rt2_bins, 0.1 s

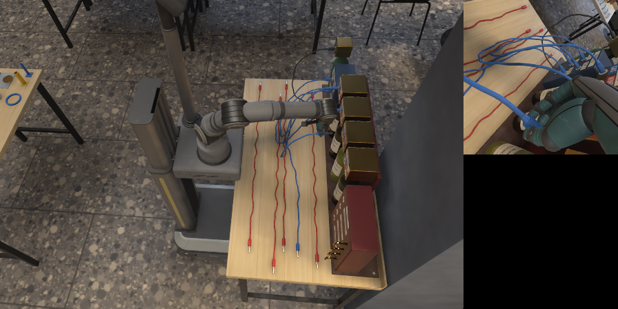R 487 35 313, 13 -25 -96, 1 97 -25, 10, tips 12 27 104, 19 49 106, 4 51 105. Base. Camera 270 -793 1476, -9 52 -85, 100 8 -5

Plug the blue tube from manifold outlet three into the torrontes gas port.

0 128 128 128 128 128 128 255 128 128 128 128 128 128 128 128 128 128 128 128
